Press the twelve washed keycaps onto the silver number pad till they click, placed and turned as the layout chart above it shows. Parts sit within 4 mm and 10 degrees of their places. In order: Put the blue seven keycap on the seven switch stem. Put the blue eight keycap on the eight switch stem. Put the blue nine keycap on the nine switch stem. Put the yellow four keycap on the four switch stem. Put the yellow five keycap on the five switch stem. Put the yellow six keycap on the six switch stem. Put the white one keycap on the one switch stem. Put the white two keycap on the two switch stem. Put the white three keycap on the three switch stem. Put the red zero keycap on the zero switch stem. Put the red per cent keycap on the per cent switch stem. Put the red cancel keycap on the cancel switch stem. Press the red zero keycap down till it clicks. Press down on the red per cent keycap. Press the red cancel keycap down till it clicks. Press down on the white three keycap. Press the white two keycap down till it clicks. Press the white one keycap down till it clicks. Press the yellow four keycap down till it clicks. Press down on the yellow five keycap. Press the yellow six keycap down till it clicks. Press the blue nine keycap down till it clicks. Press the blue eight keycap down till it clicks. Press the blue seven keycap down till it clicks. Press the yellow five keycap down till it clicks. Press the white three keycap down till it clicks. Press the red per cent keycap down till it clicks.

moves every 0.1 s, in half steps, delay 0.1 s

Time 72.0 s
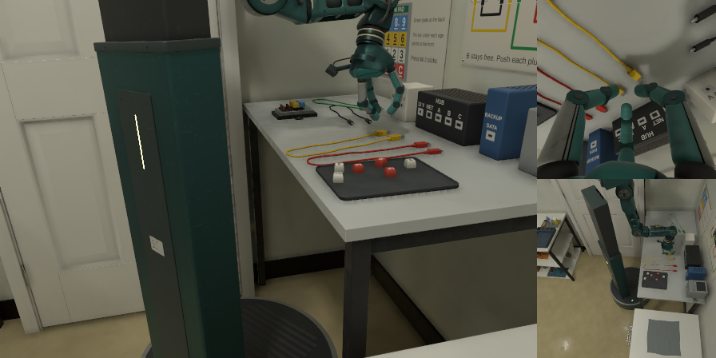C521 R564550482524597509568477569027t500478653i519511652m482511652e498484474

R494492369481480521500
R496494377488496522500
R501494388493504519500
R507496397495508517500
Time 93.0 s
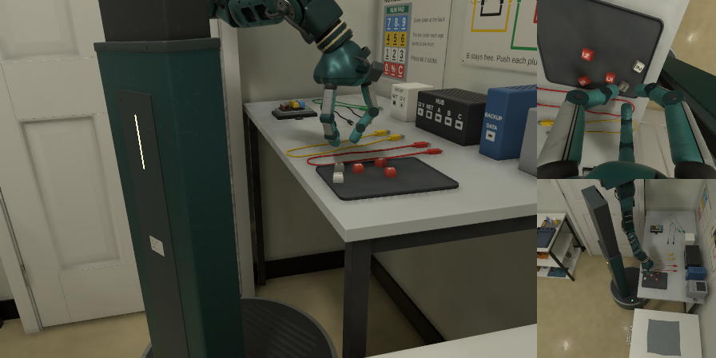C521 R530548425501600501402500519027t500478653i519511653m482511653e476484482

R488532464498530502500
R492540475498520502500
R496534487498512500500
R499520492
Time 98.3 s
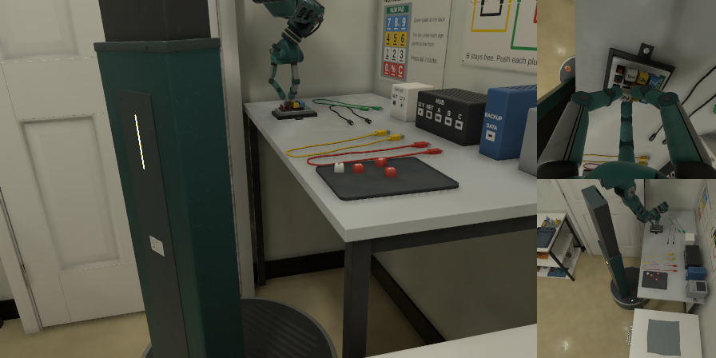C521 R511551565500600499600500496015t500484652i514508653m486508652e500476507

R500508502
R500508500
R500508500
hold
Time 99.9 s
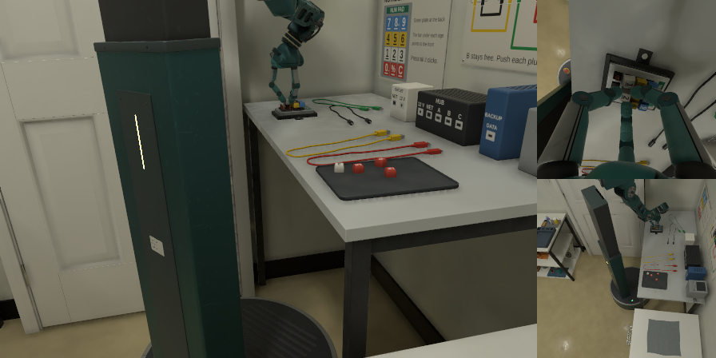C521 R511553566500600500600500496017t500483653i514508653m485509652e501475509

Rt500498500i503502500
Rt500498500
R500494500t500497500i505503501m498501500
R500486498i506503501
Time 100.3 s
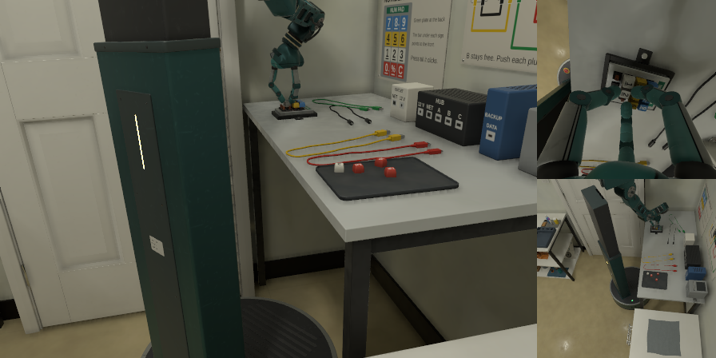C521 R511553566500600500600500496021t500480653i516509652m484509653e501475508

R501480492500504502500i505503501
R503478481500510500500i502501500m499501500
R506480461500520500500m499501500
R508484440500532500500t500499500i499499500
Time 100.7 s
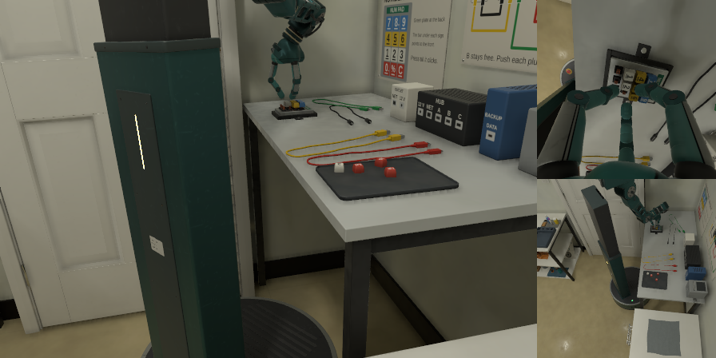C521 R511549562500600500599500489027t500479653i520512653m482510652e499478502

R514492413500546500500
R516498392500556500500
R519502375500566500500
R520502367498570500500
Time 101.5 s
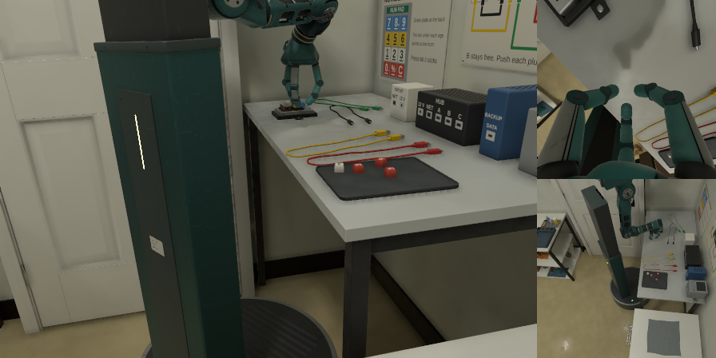C521 R519548514499600501554501416027t500478653i519511653m481511653e472484465

R520502369498568498500
R519502373498568498500
R522502377498566498500
R522502377496564499500
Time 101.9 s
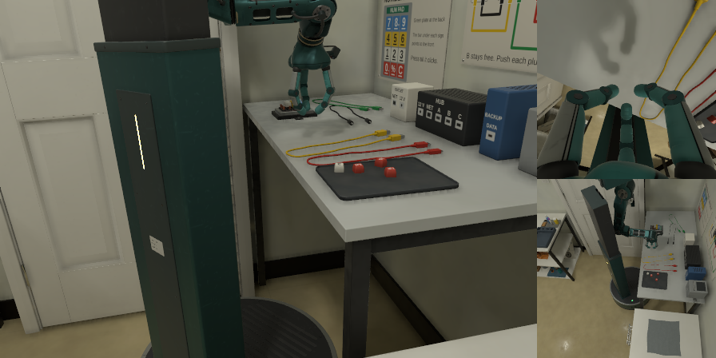C521 R523548488500600502509502400027t500478653i519511653m481511653e459482473

R521502373496566501500
R522502366496570501500
R523502362496570501500
R522502364496570501500
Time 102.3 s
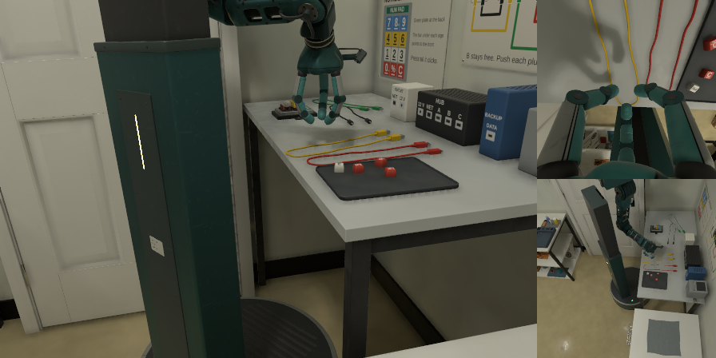C521 R527548461500600501462501408027t500478653i519511653m481511653e467483483

R521508373496566501500
R519516383496560501500
R514528404498548500500
R510538429498536500500
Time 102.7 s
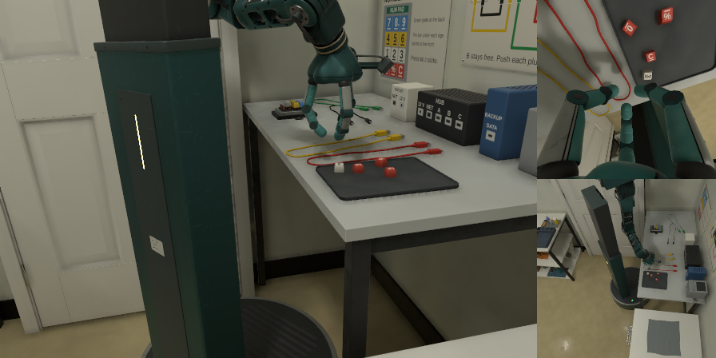C521 R530551438500600501427501431027t500478653i519511653m481511653e478485478

R507538456498522500500
R504526477498512500500
R503512491
R502504498
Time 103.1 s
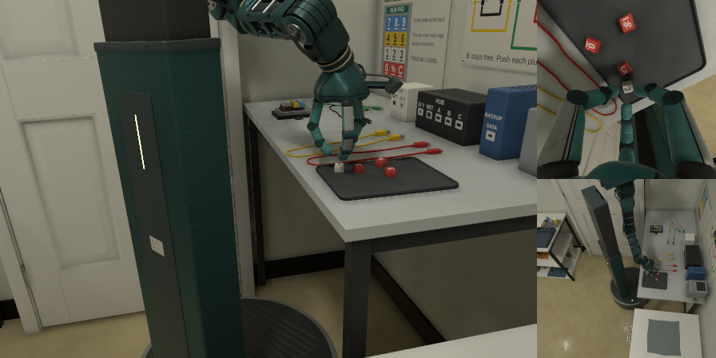C521 R531556432500600501420500440027t500478653i519511653m481511653e481485475

R500502500
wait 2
R500502500
R500514500
R500524500t500503500i497498500m503499500
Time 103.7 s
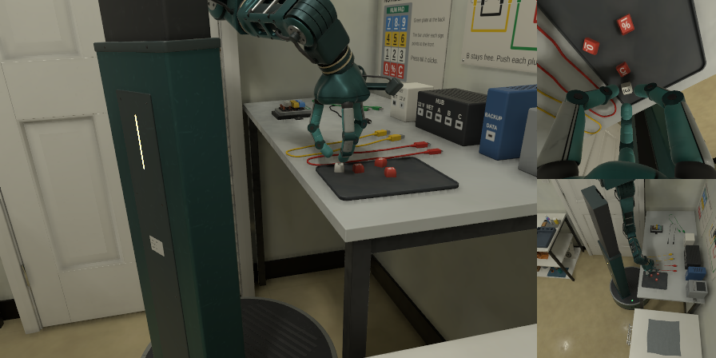C521 R531557432500600500420500440027t500478653i519511653m481511653e481485475

R500526500t500505500i495497500m504497500
R500520500t500505500i495497500
R500512500t500505500i494497499m505497500
R500504500t500505500i494497499m505497500
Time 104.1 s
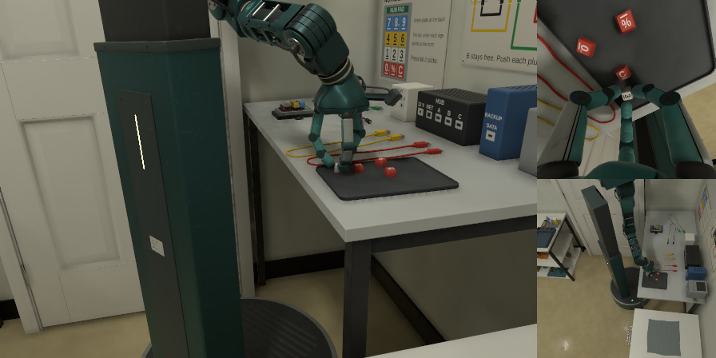C521 R531562432500600500420500440018t500483653i515509653m485509653e482485474

Rt500501499i498499499m501499499
Rt500504498i495497497m505497497
hold
hold
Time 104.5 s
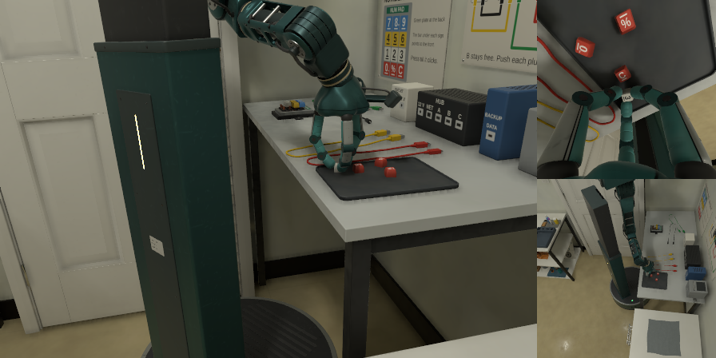C521 R531562432500600500420500440015t500484653i513508653m486508652e482485474

R500482500m504498498
R500464500
R499450504500498500500
R497446509500494500500
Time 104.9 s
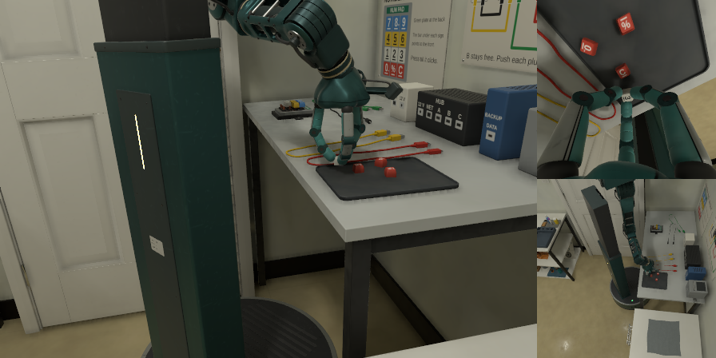C521 R531556432500600500421500439015t500484653i513508652m486508652e481485475

R496452525500484500500
R493464544500472500500
R490480571500456500500
R485494592500446502500
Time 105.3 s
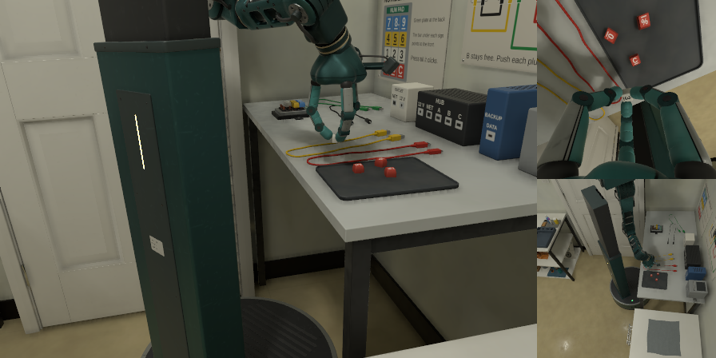C521 R530548441500600500433500425015t500484653i513508652m486508652e477485479

R482500612500438502500
R481500625502434500500
R480500633502432500500
R480500633502432500500
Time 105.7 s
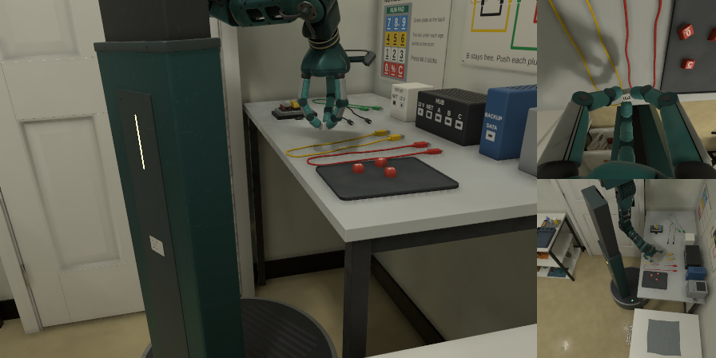C521 R526548466500600499473499404015t500484653i513508652m486508652e465483482

R480500631502432500500
R479500629504434499500
R479502629504434499500i497498498m504497498
R481500629502436500500
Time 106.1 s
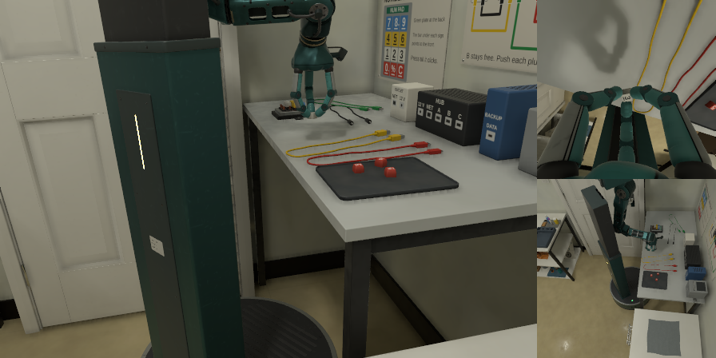C521 R522548492500600499521499402015t500484653i513508652m486508652e460482469

R482500631502434500500
R482500635504434501500
R481500637504434501500
R481500639502438502500
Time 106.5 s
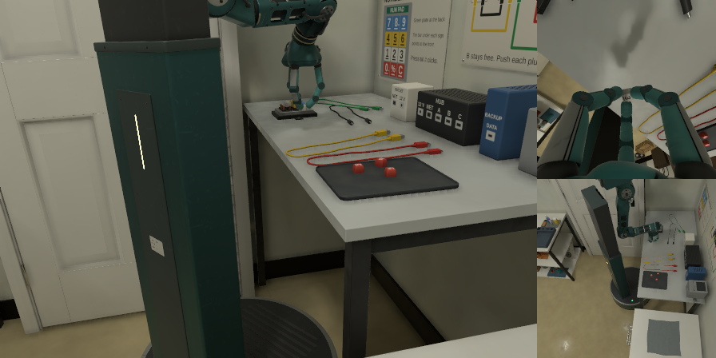C521 R518548519501600499563499422015t500484653i513508652m486508652e476485466

R481500639502448502500
R481500637503460504500
R481502627502474502500
R482504612502486502500
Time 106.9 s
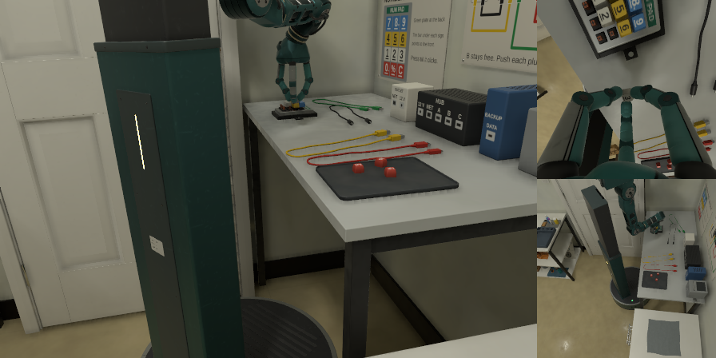C521 R513548546501600499583499445015t500484653i513508652m486508652e491484482

R487510589
R493514566
R496514539
R497508521
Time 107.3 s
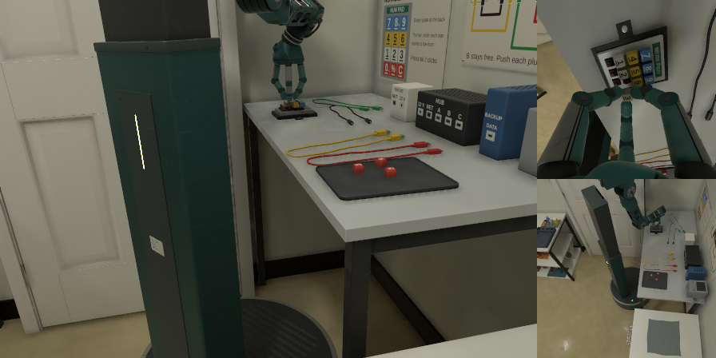C521 R511551560500600499584499447015t500484653i513508652m486508652e495482494

R499506508
R501506504
R500508500502500500500
R500506500
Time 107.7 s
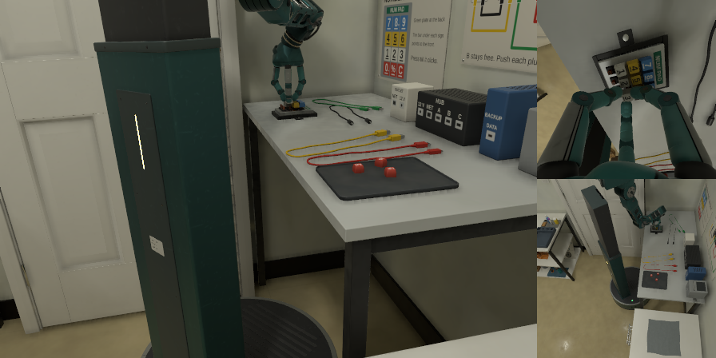C521 R511552561500600500584500446015t500484653i513508652m486508652e496481495

R500504500
R502502500
hold
hold
hold
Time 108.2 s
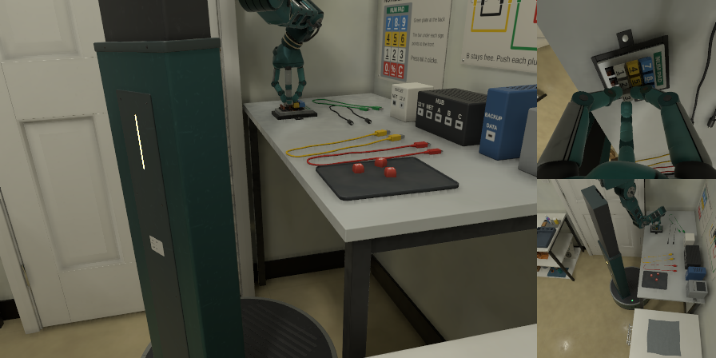C521 R511553561500600500584500446015t500484653i513508652m486508652e496481495

R500502500t500502499i498499500m502498499
R500504500500502500500t500501500i499500500m501500500
Rt500499500i501500500m499500500
Rt500498500i501501500m498501500
Rt500498500i502501500m498501500
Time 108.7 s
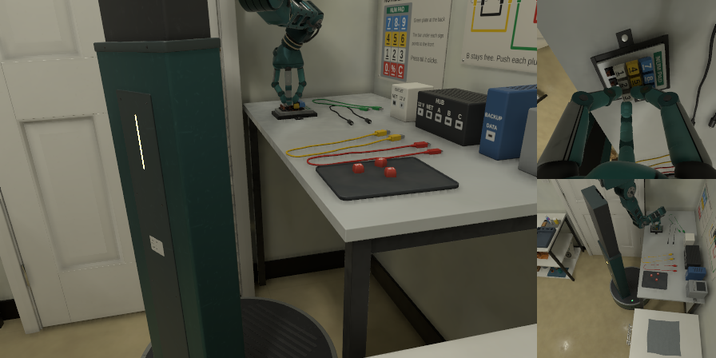C521 R511553561500600500584500446017t500482653i514508652m485509653e496481494

Rt500501500i500500499m501500500
R502494500t500497500i504502500m497502500
R502486498t500496500i505503500
R503480491500504500500
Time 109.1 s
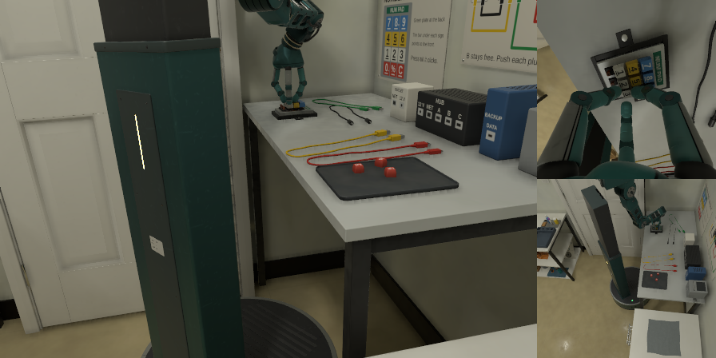C521 R511552561500600500584500446023t500480653i517510652m483510653e495481494

R505476483500510500500
R512480463500522500500
R519486444498534500500
R525492419498548500500
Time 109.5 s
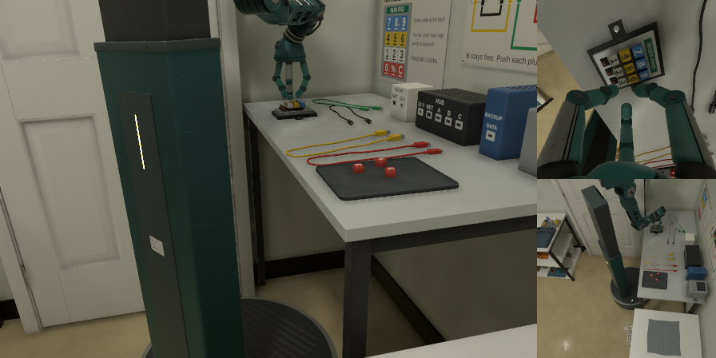C521 R514548554500600500575500434027t500478653i519511652m482511653e492484486

R532496401500560500500
R537500384500570500500
R540502378500574500500
R542502375500574498500
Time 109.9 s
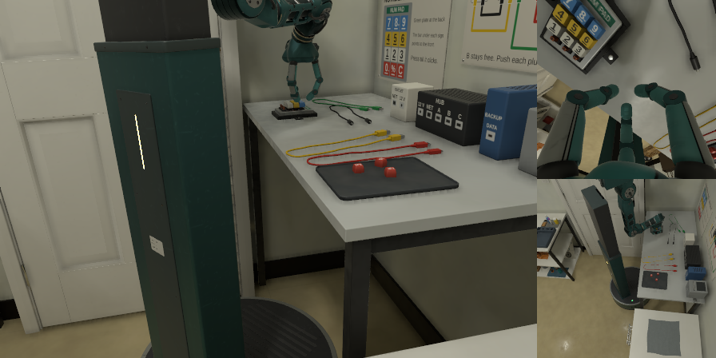C521 R521548532499600501538501407027t500478653i519511652m482511653e481485469

R542502375498576498500
R542502375498576498500
R542502375498576498500
R544500375498576498500
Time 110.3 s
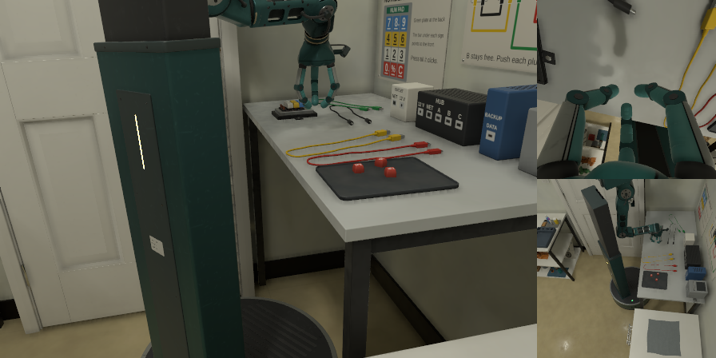C521 R529548506499600501485501401027t500478653i519511652m482511653e466483465

R543500373496576499500
R543502373496576499500
R543502373496576499500
R543502373498576500500
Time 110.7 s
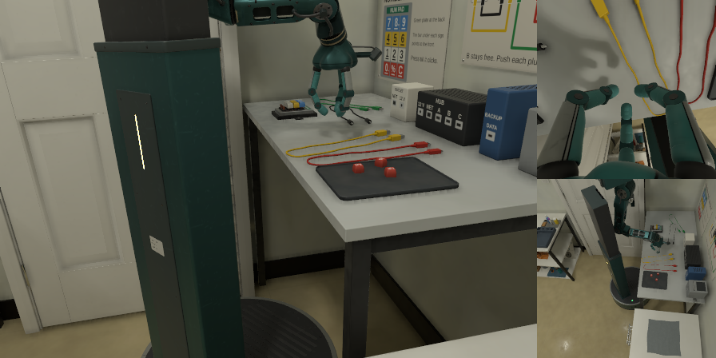C521 R538548481500600501436501423027t500478653i519511652m482511653e461483474

R543502373498574500500
R543502373496574501500
R544502377496574501500
R540508388496568501500
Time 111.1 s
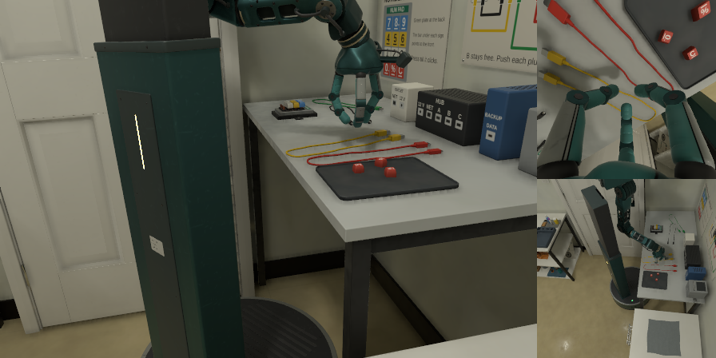C521 R546548455500600502406500466027t500478653i519511652m482511653e471484478

R534518401496558501500
R526532423496544499500
R519540444498532498500
R511534468498518500500
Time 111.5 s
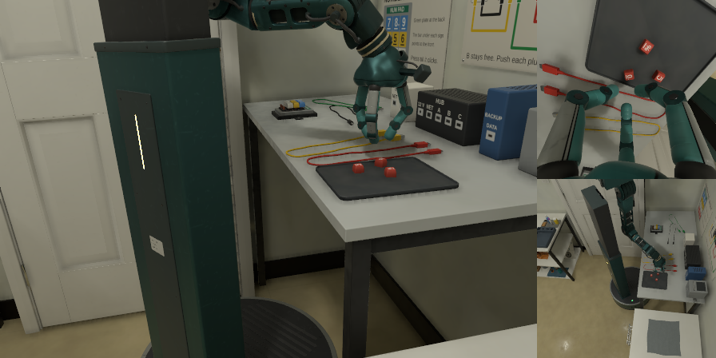C521 R551554439500600501400500499027t500478653i519511652m482511653e479485474

R508522485498510500500
hold
hold
hold
